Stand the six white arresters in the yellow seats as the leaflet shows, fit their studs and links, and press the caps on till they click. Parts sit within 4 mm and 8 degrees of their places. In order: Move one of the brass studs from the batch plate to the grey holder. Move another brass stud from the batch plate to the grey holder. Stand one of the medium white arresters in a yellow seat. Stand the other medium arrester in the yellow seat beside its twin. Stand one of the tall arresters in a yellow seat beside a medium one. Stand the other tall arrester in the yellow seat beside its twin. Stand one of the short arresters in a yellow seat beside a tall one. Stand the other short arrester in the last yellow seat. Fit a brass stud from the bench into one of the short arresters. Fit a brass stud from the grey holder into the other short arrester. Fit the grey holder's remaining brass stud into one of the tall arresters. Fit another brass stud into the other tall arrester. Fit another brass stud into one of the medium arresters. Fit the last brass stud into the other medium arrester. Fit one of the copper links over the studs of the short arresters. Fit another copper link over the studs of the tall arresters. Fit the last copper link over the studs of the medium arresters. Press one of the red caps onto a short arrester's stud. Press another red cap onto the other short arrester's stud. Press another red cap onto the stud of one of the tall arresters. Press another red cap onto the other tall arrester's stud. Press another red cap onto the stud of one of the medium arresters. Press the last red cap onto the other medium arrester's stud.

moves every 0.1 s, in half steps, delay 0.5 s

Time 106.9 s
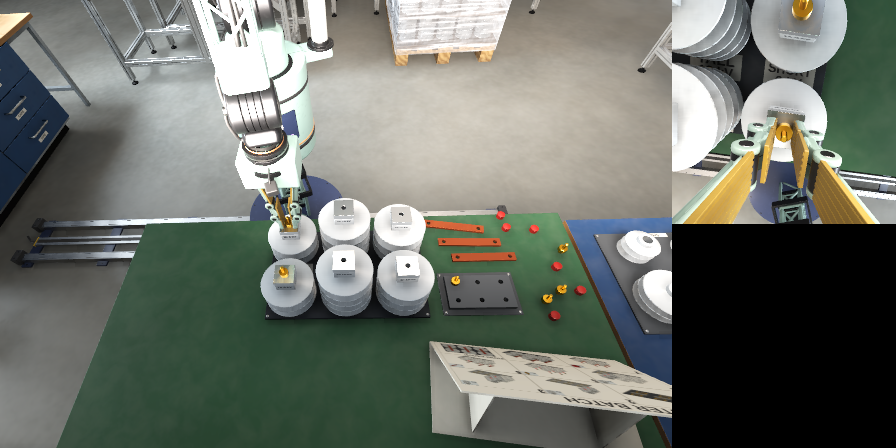C556 R459672377500600500400500499021e454472401

hold
R500496500
R500470500
R506442499
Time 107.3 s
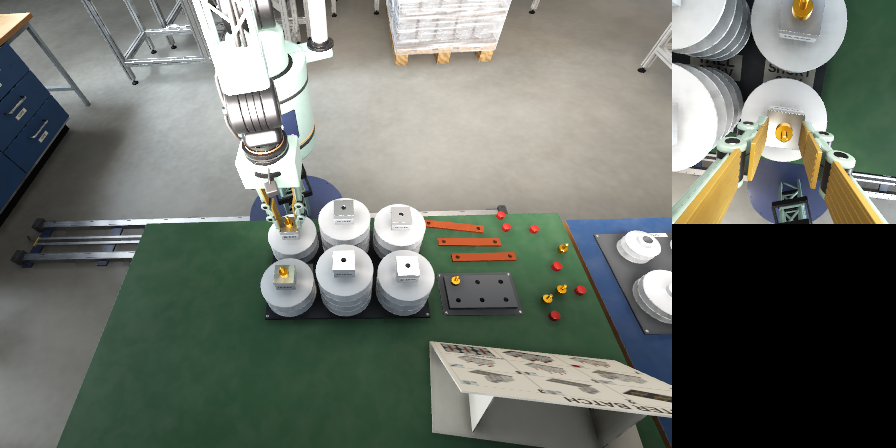C556 R459672377500600500400500499042e454472401

R527422494
R554424486
R579440478
R597458474
R606478470
R610486471
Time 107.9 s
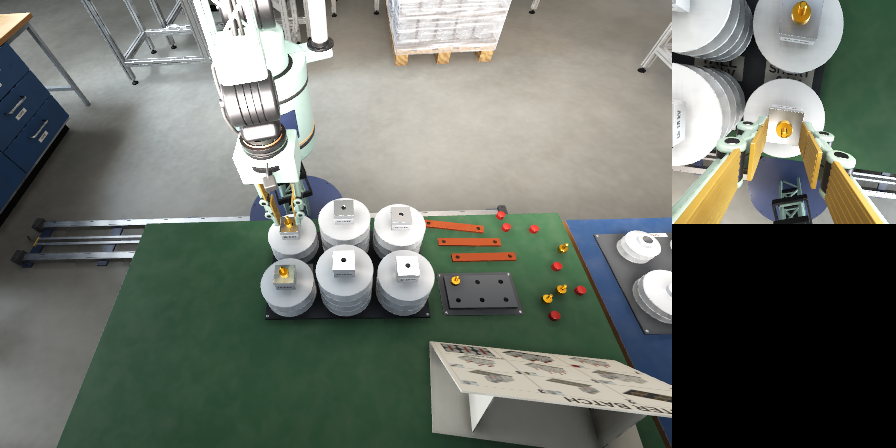C556 R459666377500600500400500499042e453467407

R610494471
R610500471
R610506471
R610508471
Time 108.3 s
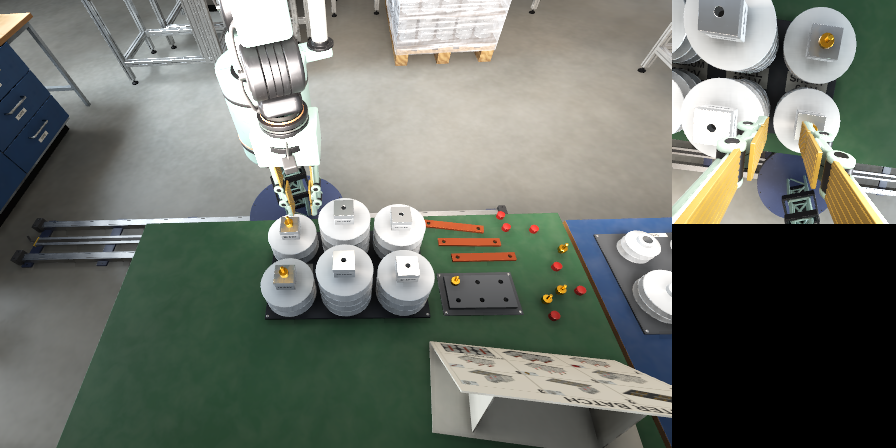C556 R474653374499600500400499499042e460460419

R610512469
R608516472
R608520472
R608522472
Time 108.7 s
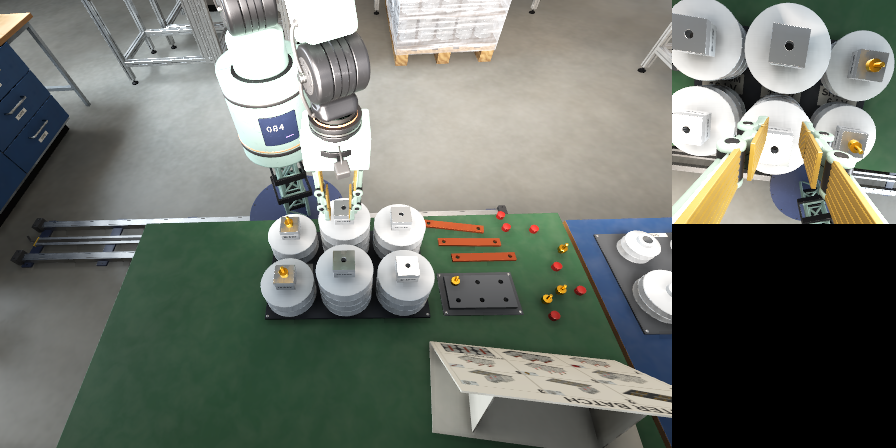C556 R496651368498600500400498499042e473463419

R608526472
R608532472
R603542473
R596552472
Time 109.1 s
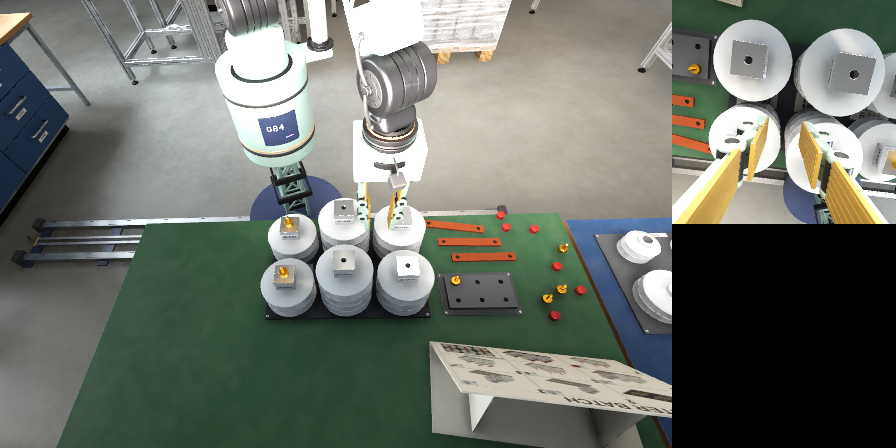C556 R519653362498600501400498499042e486470417

R585568477
R573582480
R560590485
R552588486
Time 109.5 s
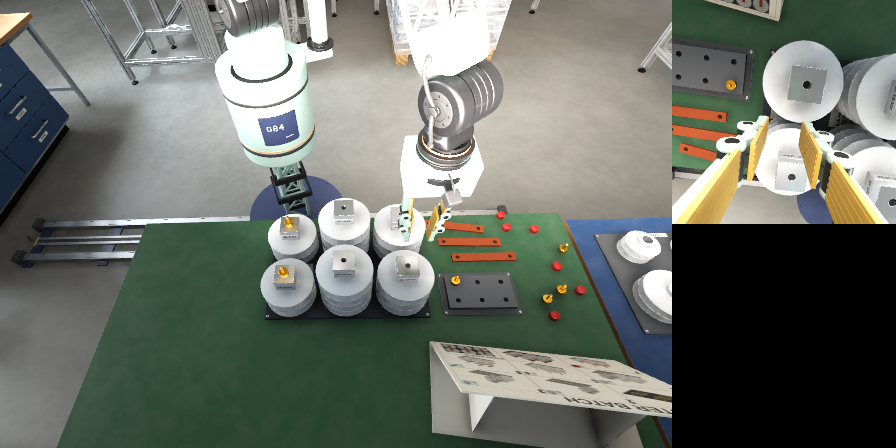C556 R541658356498600501400498499042e499479413

R541578489
R527564492
R516544497
R508528498
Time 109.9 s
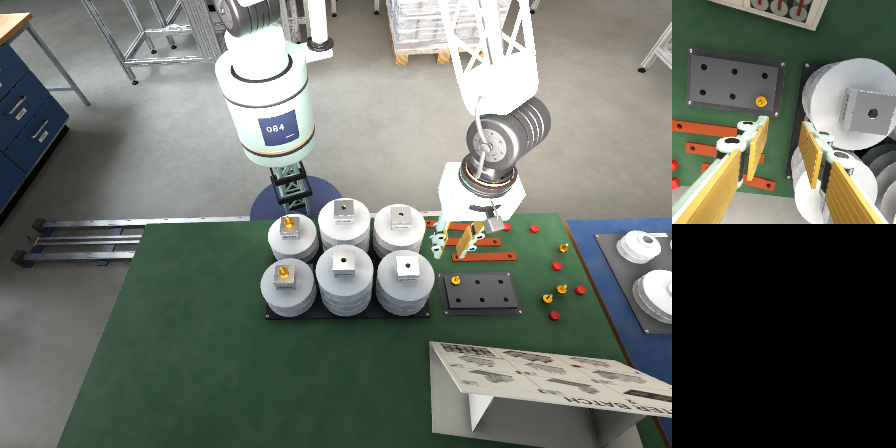C556 R558671351498600502400498499042e513494407

hold
hold
R500500500
hold
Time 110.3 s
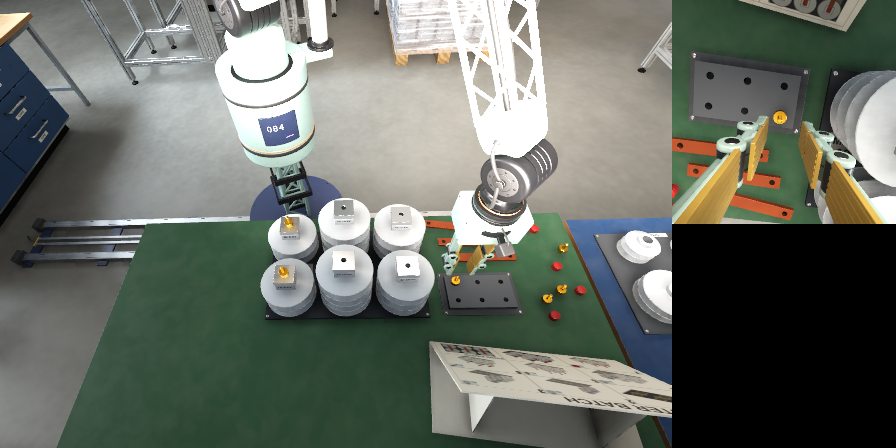C556 R567686349498600501400498499042e522507402

R500506500
R500532500
R500558500
R500566500
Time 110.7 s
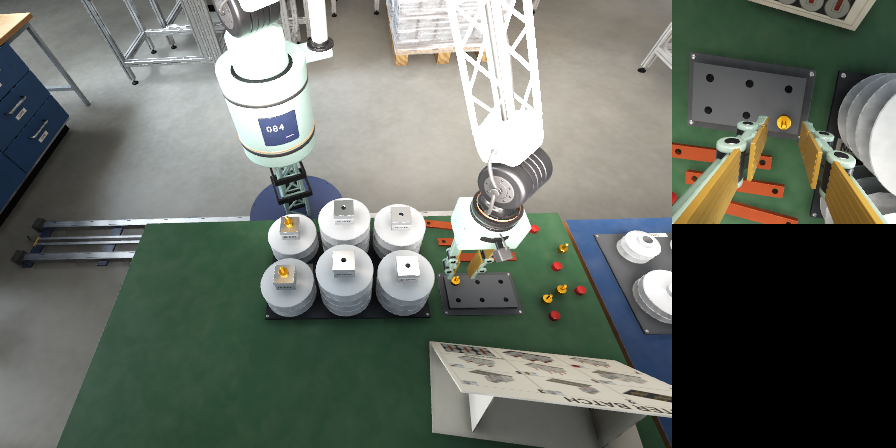C556 R568690349500600500400500499042e523510401

R500548500
R500524500
R500508500
hold
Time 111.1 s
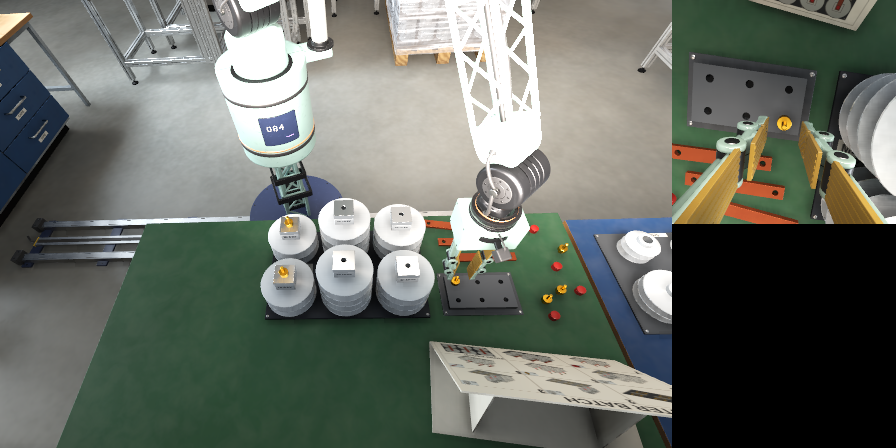C556 R568692349500600500400500499042e523511400

hold
R500500500500500500460
R500500500500500500460
R500500500500500500460
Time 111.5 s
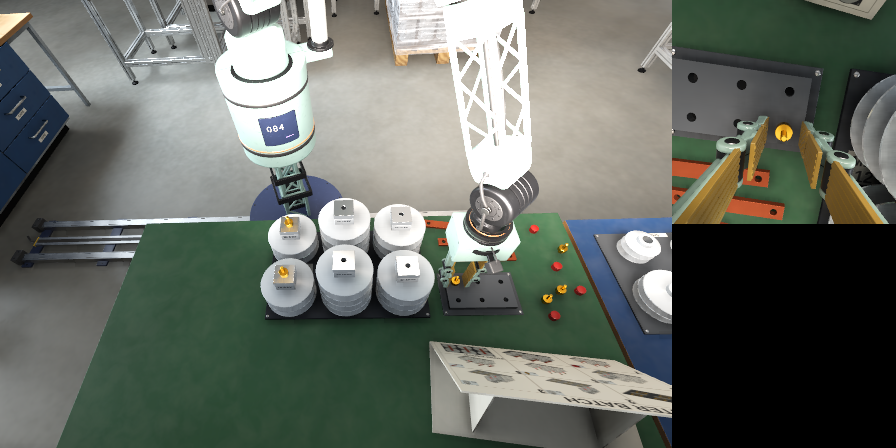C556 R568703349500600501400500499042e526519397

R500500500500500500468
hold
hold
R500494500
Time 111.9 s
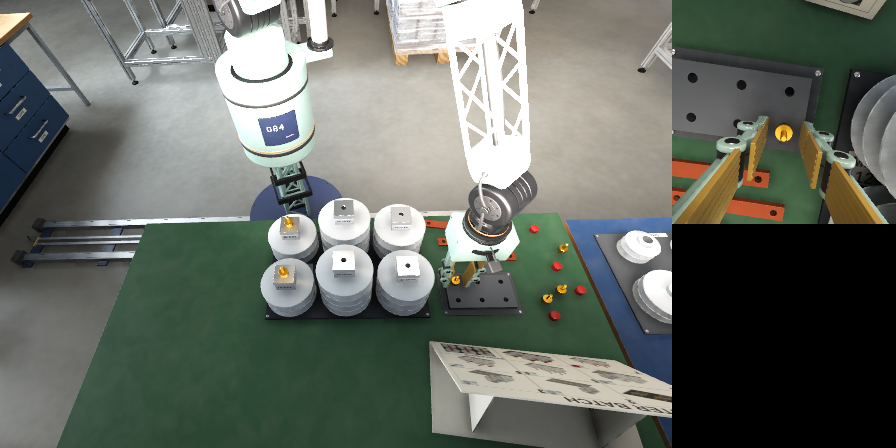C556 R568703349500600500400500499038e526519397

R498468500
R496436499
R485408499
R473398498
R460392497
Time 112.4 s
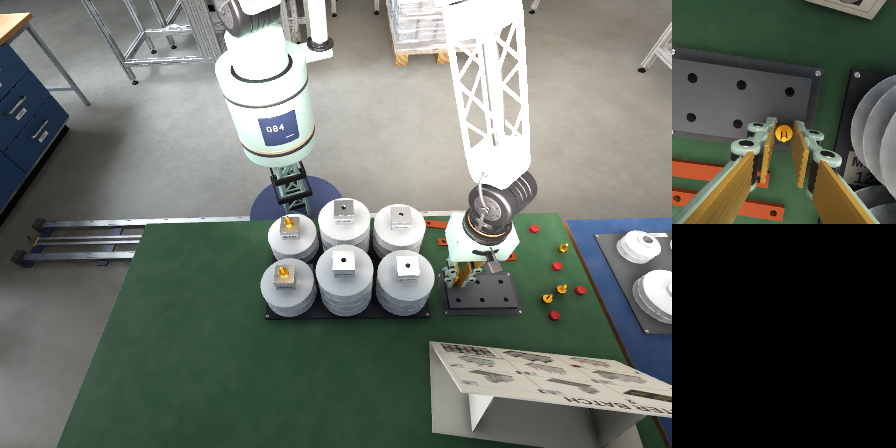C556 R568703349500600500400500499021e526519397

R452394494
R441402493
R431410493
R418420492
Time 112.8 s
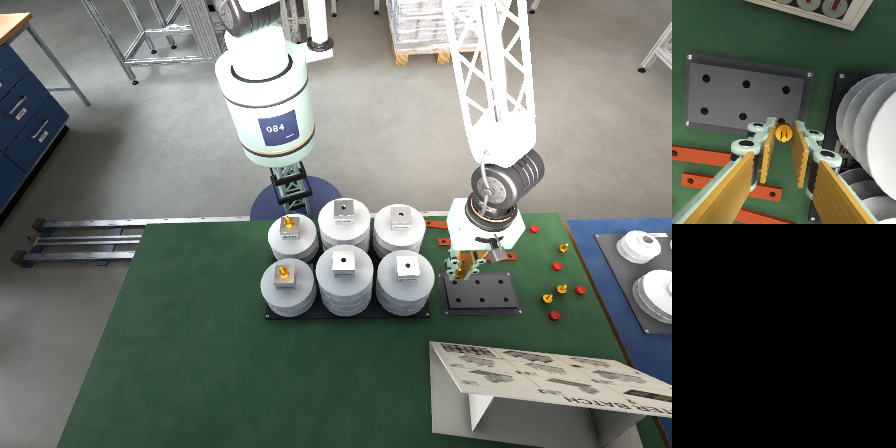C556 R566689349501600499400501499021e522509400

R410430491
R401442489
R395448490
R393454489
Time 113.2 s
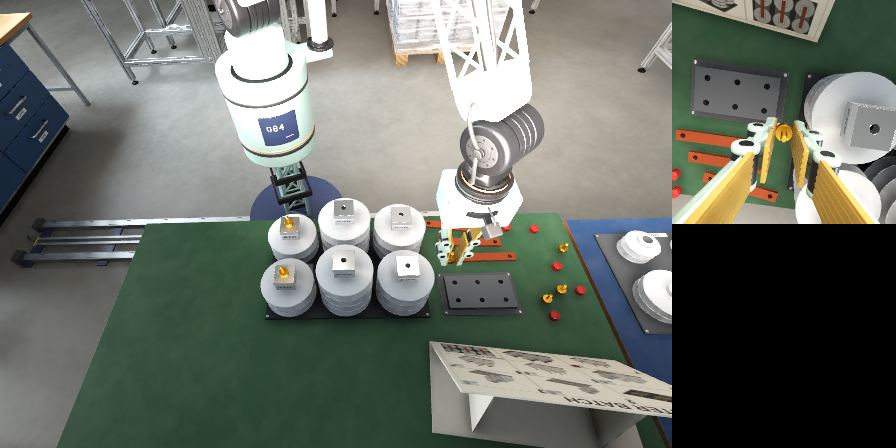C556 R556667348501600499400501499021e510492406

R393456489
R393462489
R395464489
R406470490
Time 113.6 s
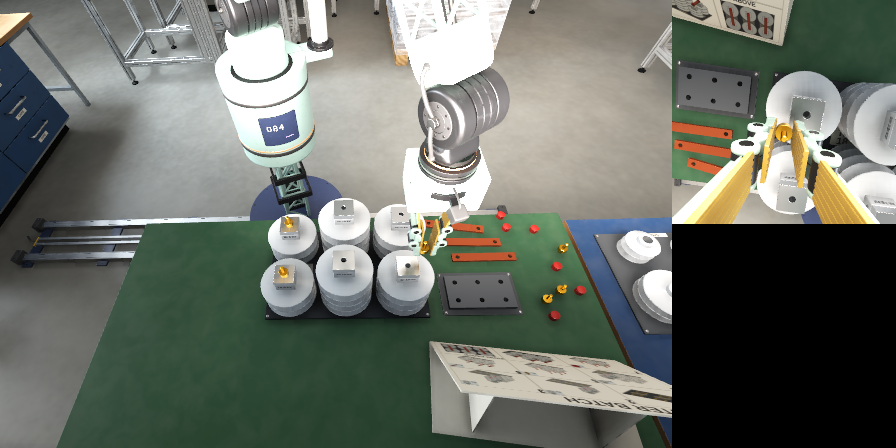C556 R537653346502600499400502499021e495480410

R418474492
R435484492
R447492493
R466502495
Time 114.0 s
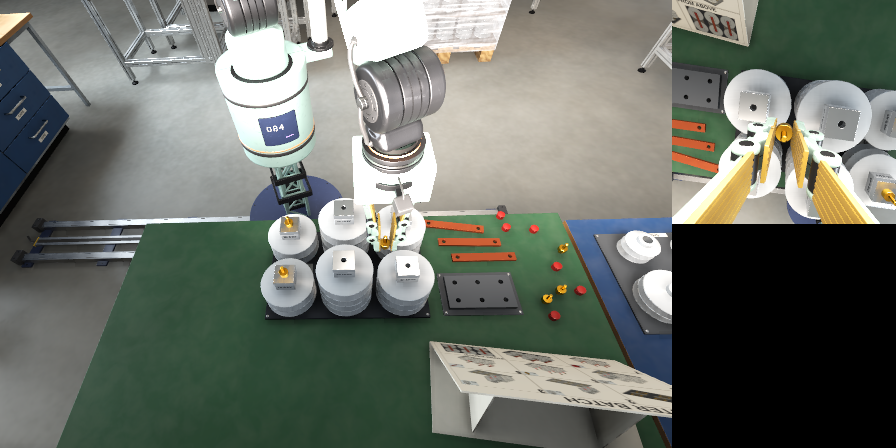C556 R515644344502600500400502499021e480471412

R481506498
R492504500
hold
hold
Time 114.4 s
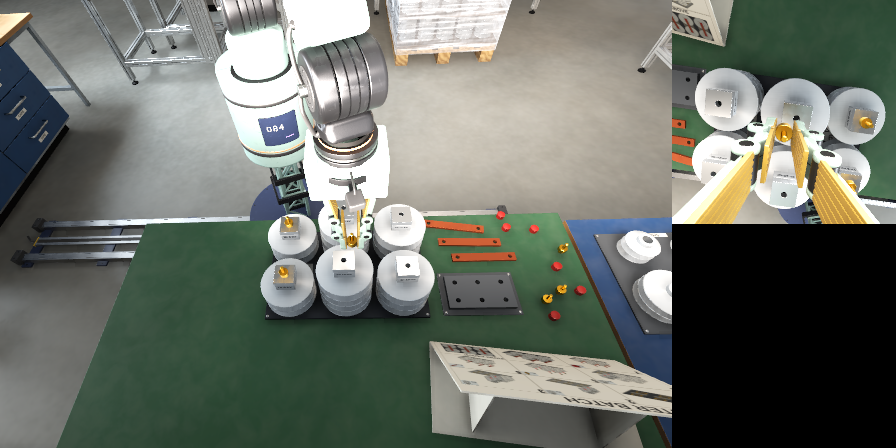C556 R499639342501600500400501499021e469466414

hold
R502524500
R502548500
R502558498
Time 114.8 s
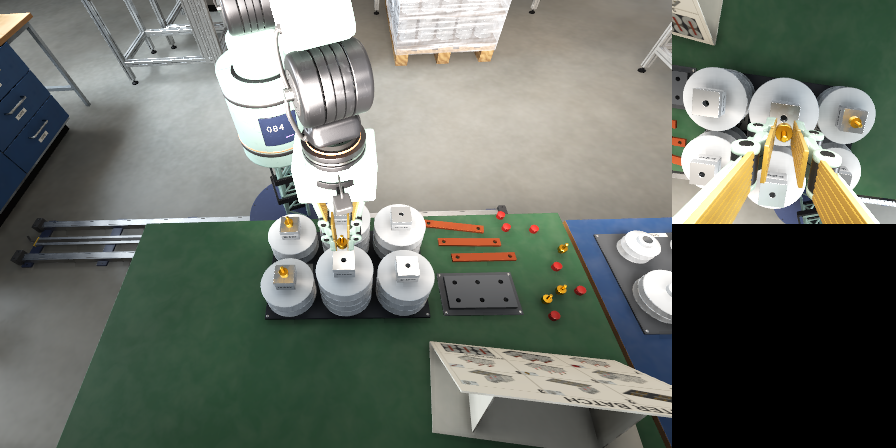C556 R495640342500600500400500499021e467466413

R500548500
R500538502
R500534500
R500524500
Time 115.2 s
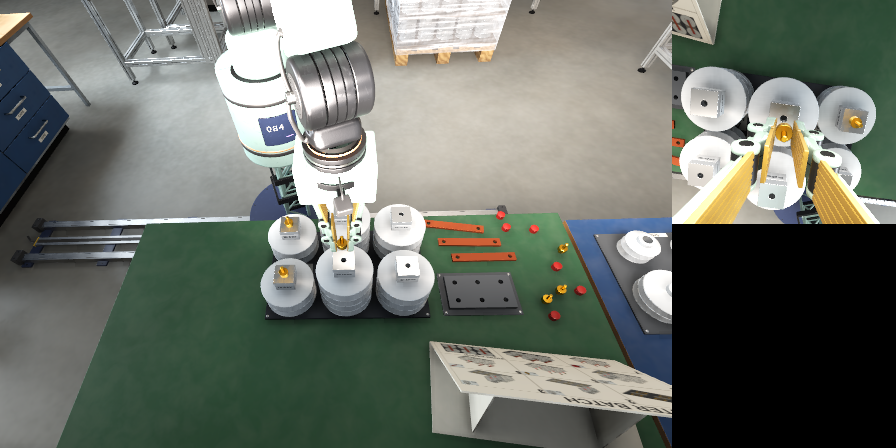C556 R495643342500600500400500499021e468467412

R500516500
R500508500
hold
hold
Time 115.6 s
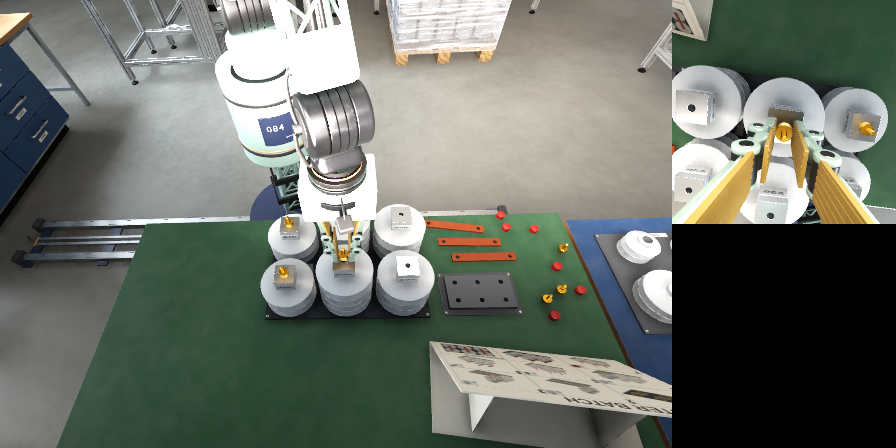C556 R496653342500600501400500499021e470472406

R500500500500500500521
hold
hold
hold
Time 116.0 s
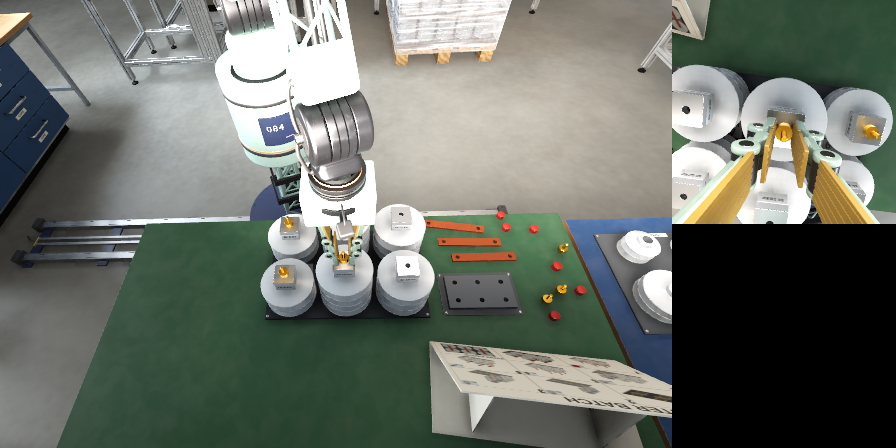C556 R496656342500600500400500499021e471474404

hold
hold
R500484500
R502452500
R518430500500502500500
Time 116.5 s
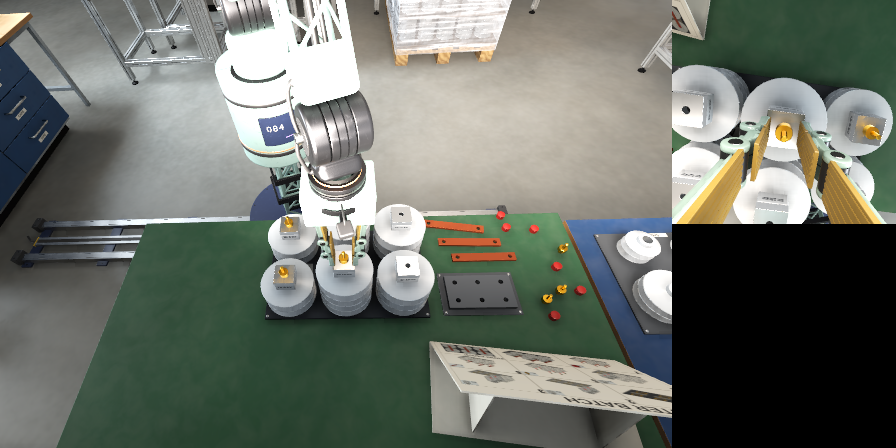C556 R496656342500600500400500499041e471474404

R545428498
R577458495500504502500
R600496496
R612528496500504500500
R612542496502504498500
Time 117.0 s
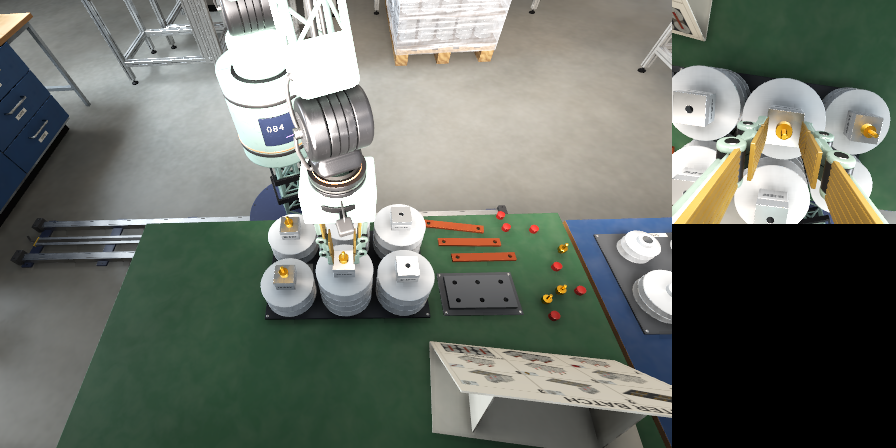C556 R496652341500600500400500499042e470472406

R610544496500504498500
R610546496500504498500
R610548496
R610546496499504496500
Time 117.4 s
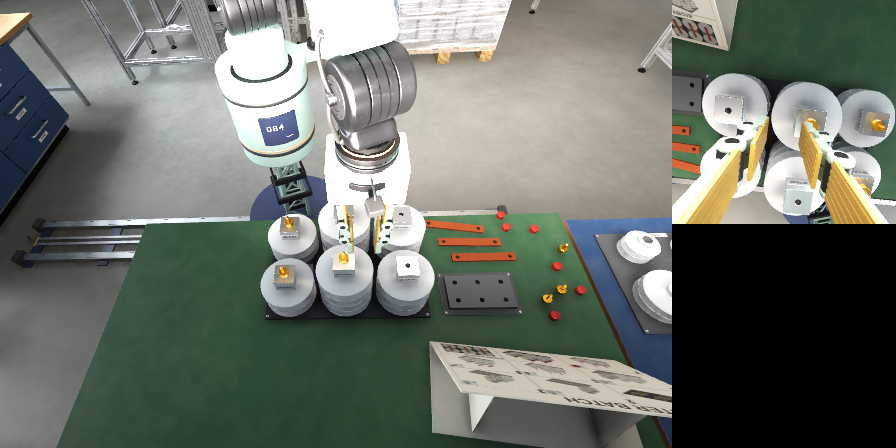C556 R509642341499600500400499501042e476469412

R610548496
R610548496497504497500
R608548496497504495500
R610546496497504495500
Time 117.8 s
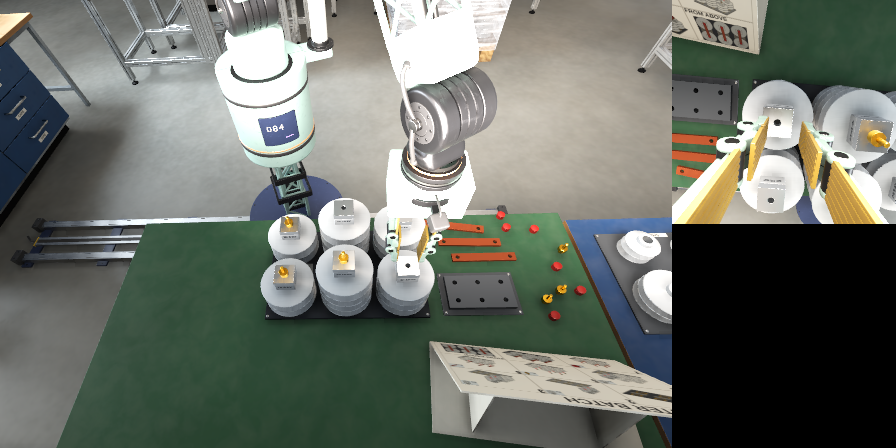C556 R532651340498600501400498505042e492480408

R609548494499504496500
R609548494499504496500
R610550496497504497500
R610548496497504495500
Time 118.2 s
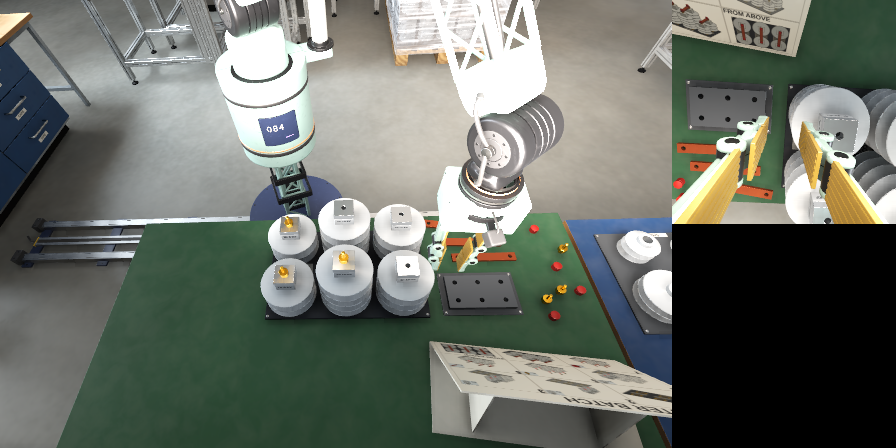C556 R555660339498600501400498507042e507492405

R610548496497504495500
R609548494497504495500
R606548497
R603548495497504497500
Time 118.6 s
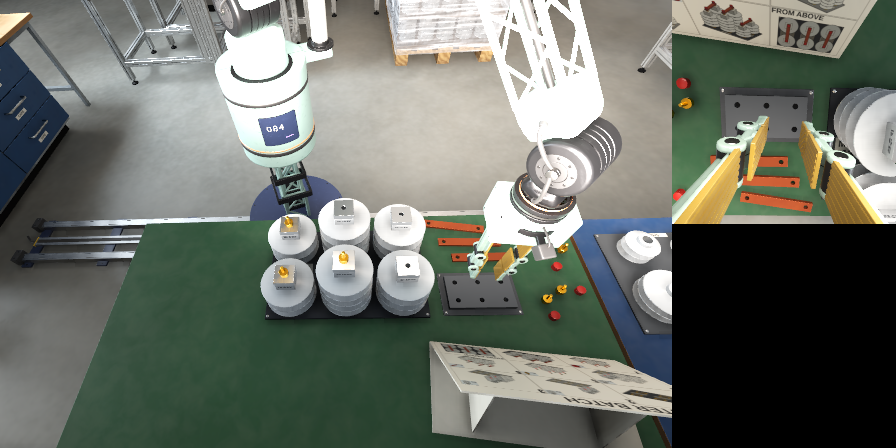C556 R578669338498600501401498511042e521506403

R591548494
R575544496499502494500
R551536497499502494500
R530528497497502495500
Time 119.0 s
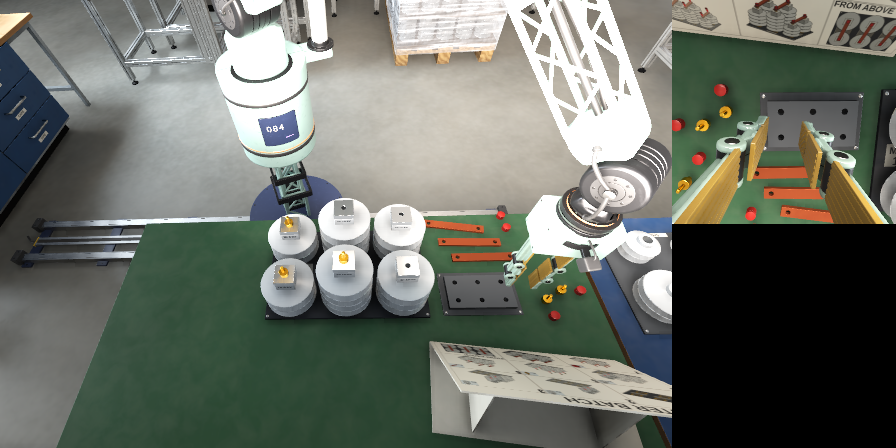C556 R600679337498600501401498514042e535522402

R514518499
R504506499
hold
R500500500
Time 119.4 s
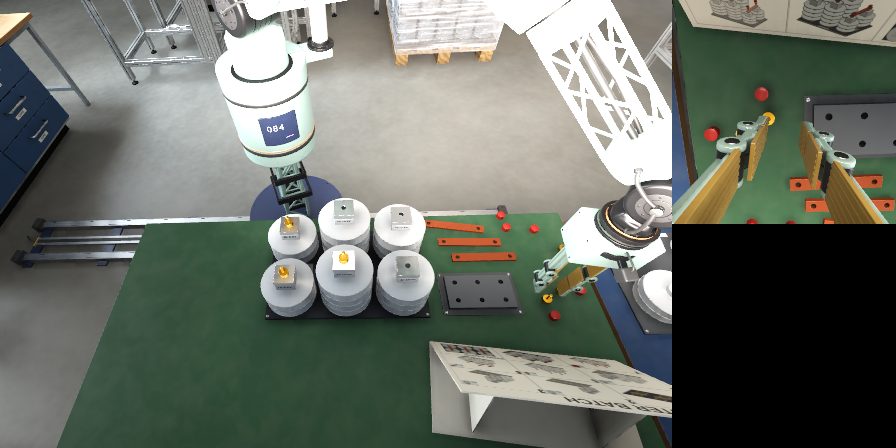C556 R619688337498600501401497516042e546541402

hold
hold
R500532500
R502560500
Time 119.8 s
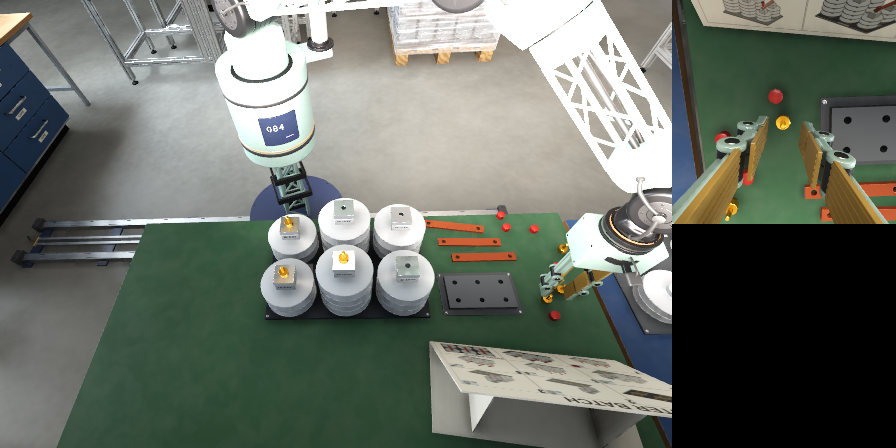C556 R623692336499600500401499517042e548545403

R502570502
R500548502
R500522500
hold
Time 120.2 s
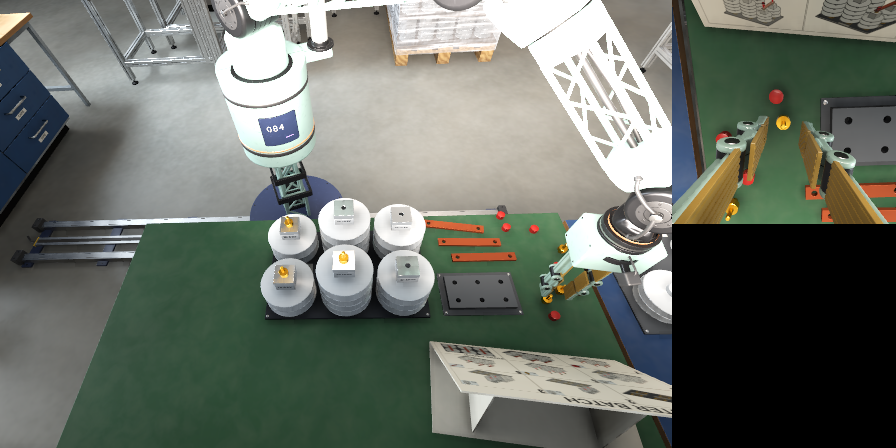C556 R623692336500600500401500517042e548545403

hold
hold
R500502500500500500460
R500500500500500500460
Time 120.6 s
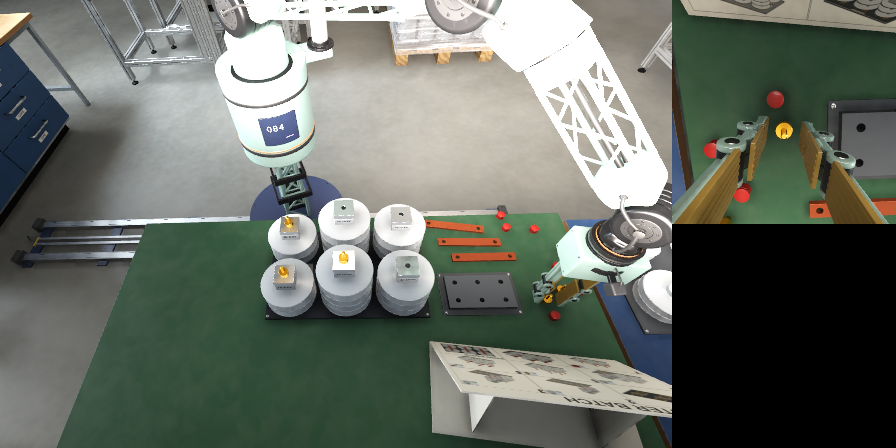C556 R623703337499600500401499517042e550553401

R500500500500500500460
R500500500500500500465
hold
hold
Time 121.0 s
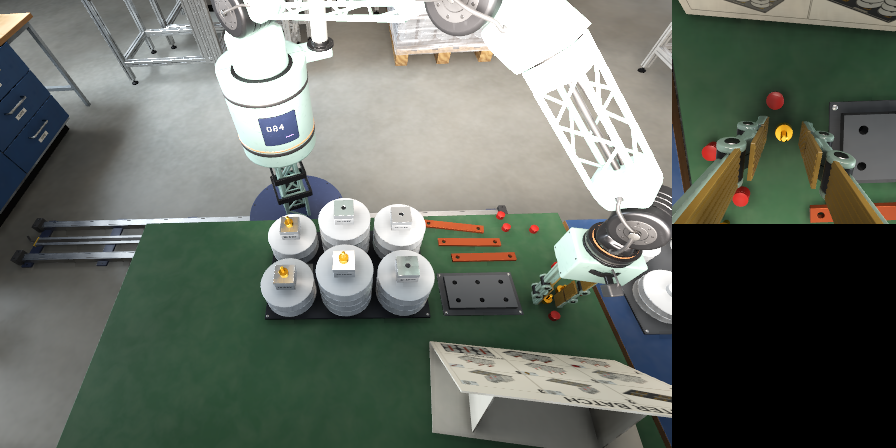C556 R623704336500600500401500517042e550553401

R500496500
R496470501
R487440505
R462418513
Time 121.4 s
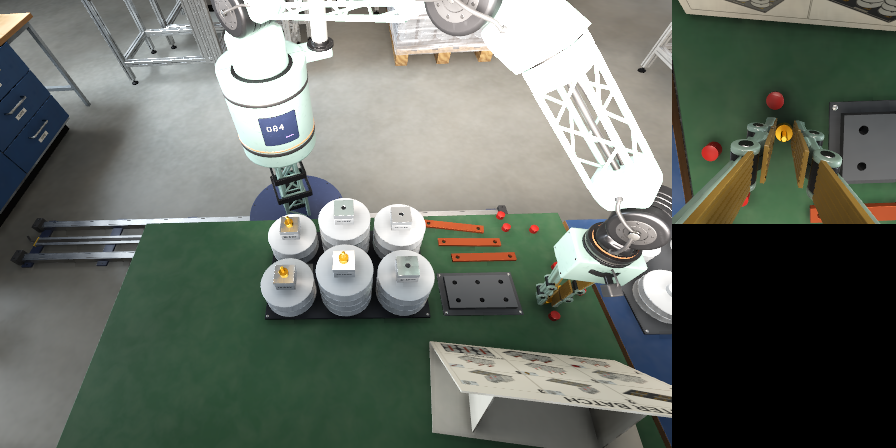C556 R623704336500600500401500517021e550553401

R435420521502498502500
R414432527
R405442531
R399452533503498503500
R397454533
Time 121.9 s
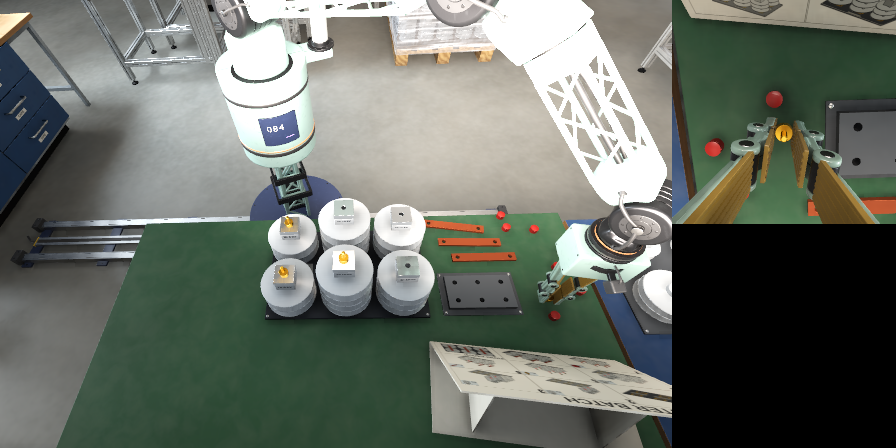C556 R622698337500600499401501517021e548548402

R397456533505498505500
R397458533
R397458533505498505500
R399456533503498505500
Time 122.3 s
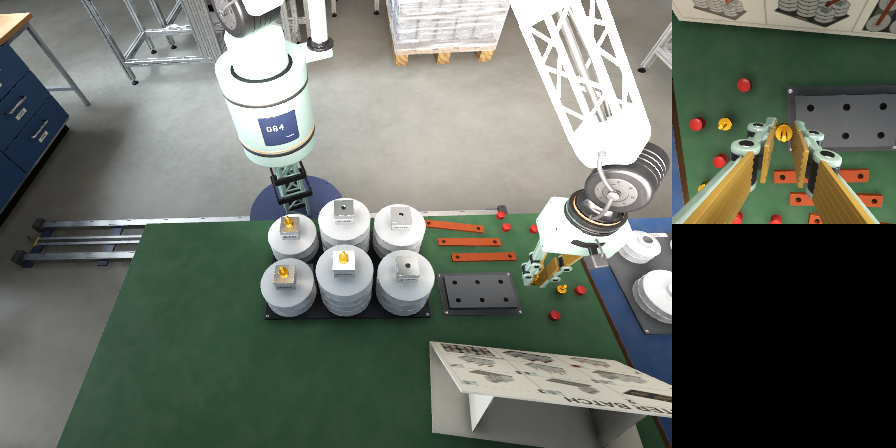C556 R606684342502600498401502516021e538524405

R397456533503498505500
R397458533
R399458533503498505500
R397456533
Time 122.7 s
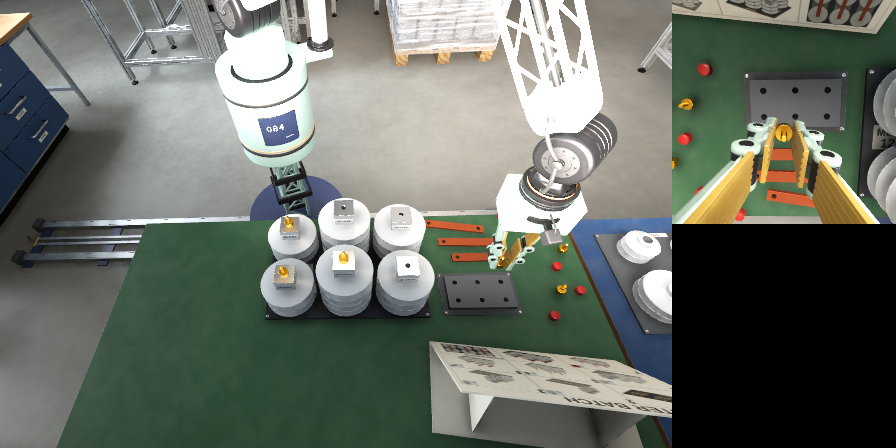C556 R585675349502600499401502514021e526505408

R397456533503498505500
R396456531
R398458531503498505500
R397458533503498505500
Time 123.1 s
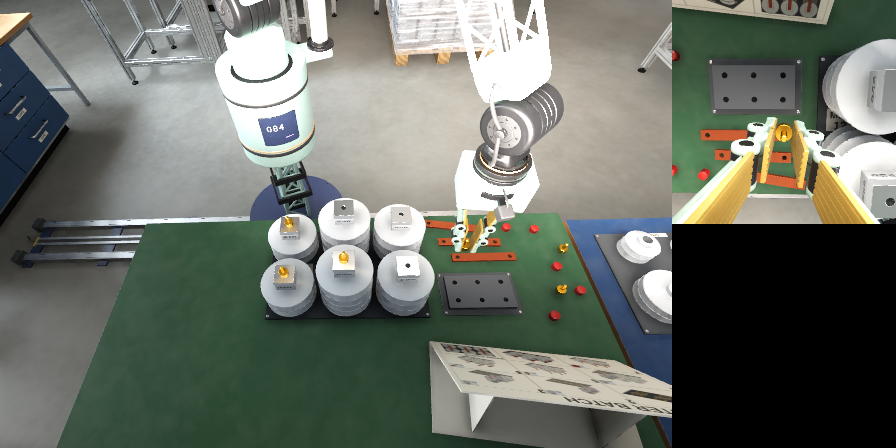C556 R564666356502600498401502513021e513489412

R397458533503496503500
R397456533
R398458531
R404460530503498505500
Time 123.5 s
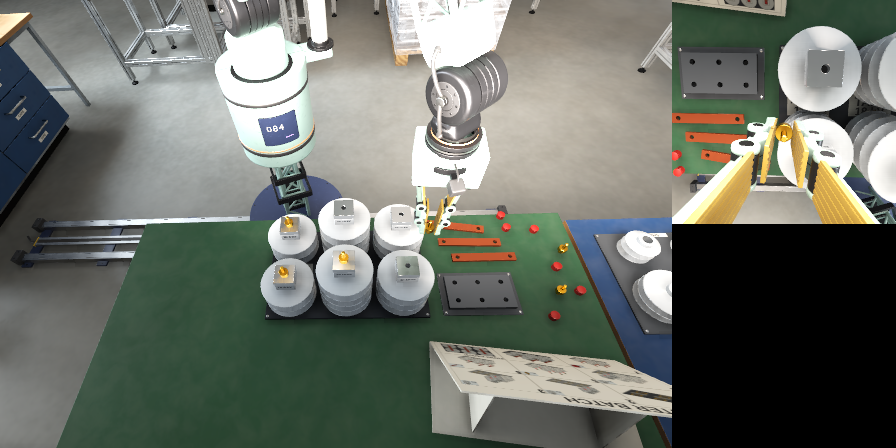C556 R542657363502600498401502512021e499476418

R414466527
R425474523
R438482518
R452490515503498503500
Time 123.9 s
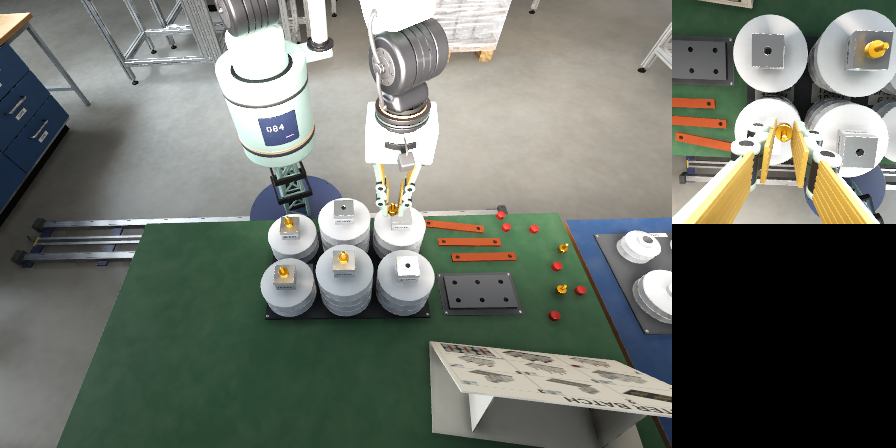C556 R521648370502600498401502510021e484464425

R467498509
R482506504
R494506501
hold
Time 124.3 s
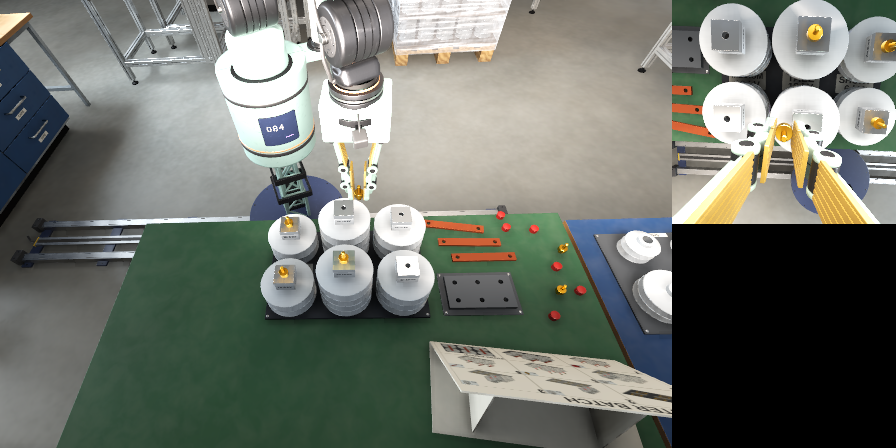C556 R503640376502600499400502509021e472456431

R500498500
hold
R500504500
R500524500
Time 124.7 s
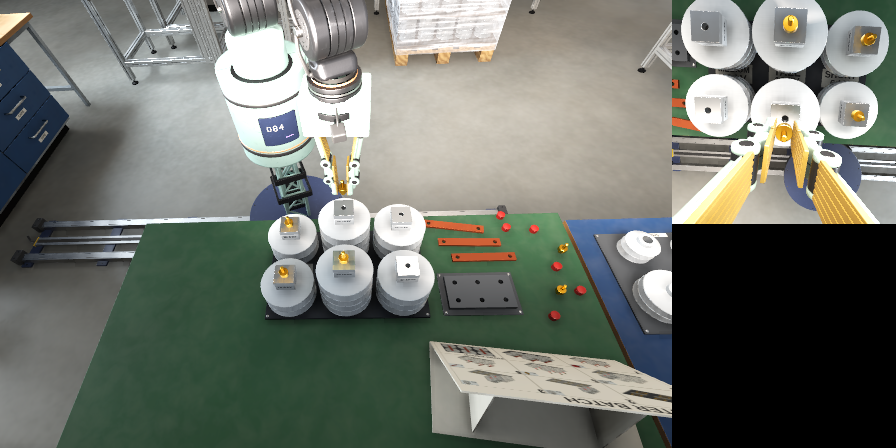C556 R495640378501600500400501508021e467454433

R502546500
R502554500
R502548500
R500538500
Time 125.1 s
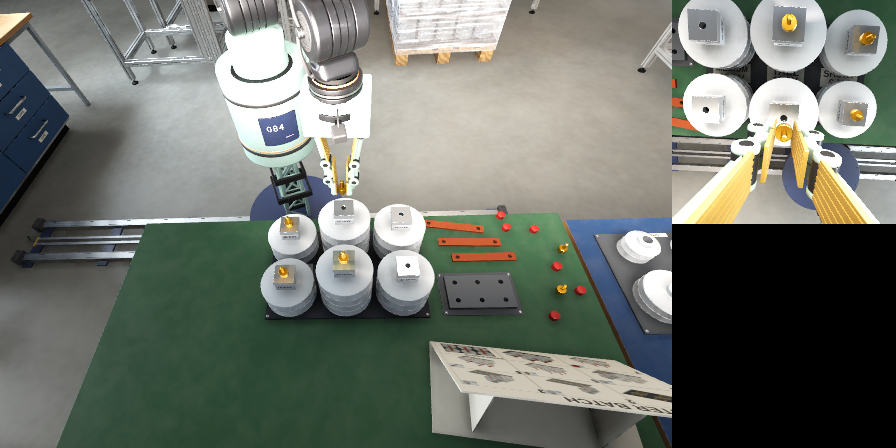C556 R495640378500600500400500508021e468454433

R500532500
R498524500
R498518500
hold
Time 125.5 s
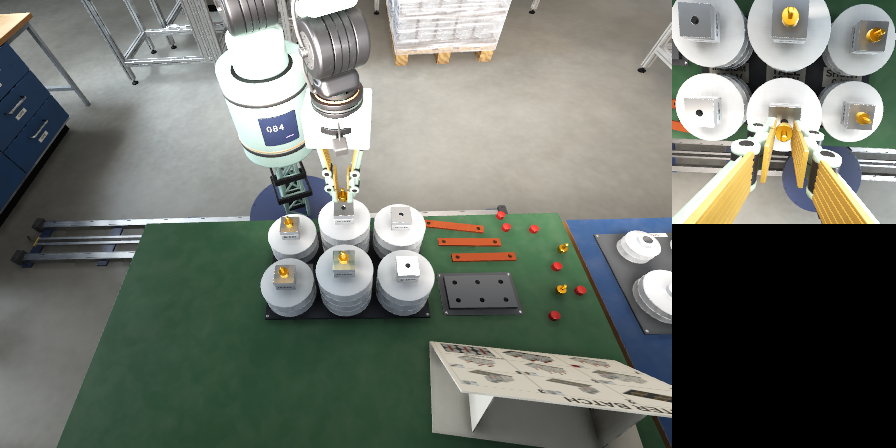C556 R496648378500600501400500508021e471458426

R500502500
hold
hold
R500502500500500500521
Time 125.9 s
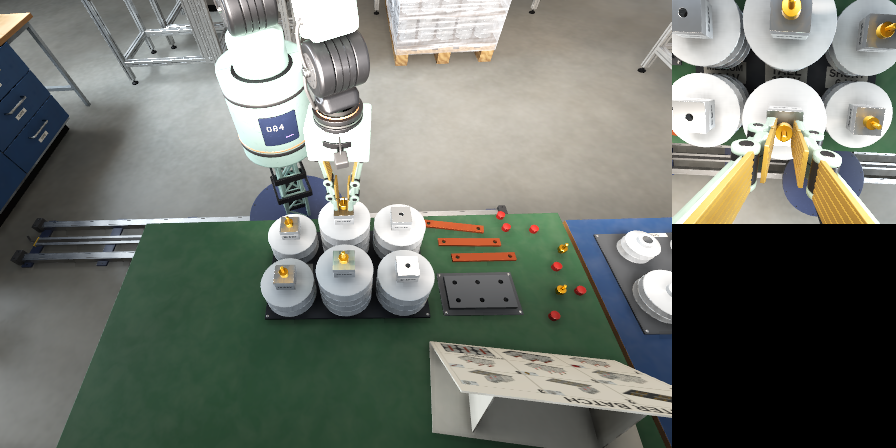C556 R496655378500600500400500508021e474463421

hold
hold
hold
hold
hold
